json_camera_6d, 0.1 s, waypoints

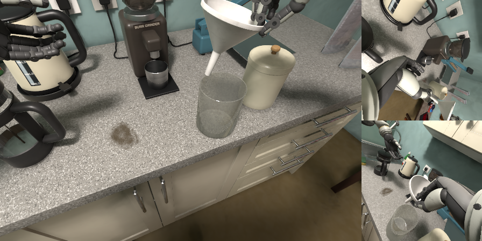R 115 -140 270, -34 60 72, -73 -66 20, 0, tips 14 29 105, 22 40 105, 4 40 104, -10 44 103, -23 40 92. L -192 -149 271, 92 -25 30, 26 -19 -95, 44, tips 13 -11 104, 18 -67 105, 3 -68 106, -10 -68 102, -23 -70 92. Camera 389, 0 -64 -76
{"right": {"position": [0.115, -0.140, 0.270], "rotation": [-0.595, 0.459, -0.660, -0.727, -0.657, 0.199], "gripper": 0.000, "thumb": [0.014, 0.029, 0.105], "index": [0.022, 0.040, 0.105], "middle": [0.004, 0.040, 0.104], "ring": [-0.010, 0.044, 0.103], "little": [-0.023, 0.040, 0.092]}, "left": {"position": [-0.192, -0.149, 0.271], "rotation": [-0.292, -0.950, 0.108, 0.259, -0.187, -0.948], "gripper": 0.044, "thumb": [0.013, -0.011, 0.104], "index": [0.018, -0.067, 0.105], "middle": [0.003, -0.068, 0.106], "ring": [-0.010, -0.068, 0.102], "little": [-0.023, -0.070, 0.092]}}

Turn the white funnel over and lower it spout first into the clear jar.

{"right": {"position": [0.125, -0.138, 0.266], "rotation": [-0.583, 0.592, -0.557, -0.788, -0.579, 0.210], "gripper": 0.000, "thumb": [0.015, 0.050, 0.097], "index": [0.016, 0.030, 0.100], "middle": [0.003, 0.038, 0.103], "ring": [-0.010, 0.039, 0.101], "little": [-0.023, 0.040, 0.092]}, "left": {"position": [-0.193, -0.149, 0.271], "rotation": [-0.288, -0.952, 0.103, 0.264, -0.182, -0.947], "gripper": 0.044, "thumb": [0.012, -0.010, 0.105], "index": [0.018, -0.068, 0.106], "middle": [0.004, -0.068, 0.106], "ring": [-0.010, -0.068, 0.102], "little": [-0.023, -0.070, 0.092]}}
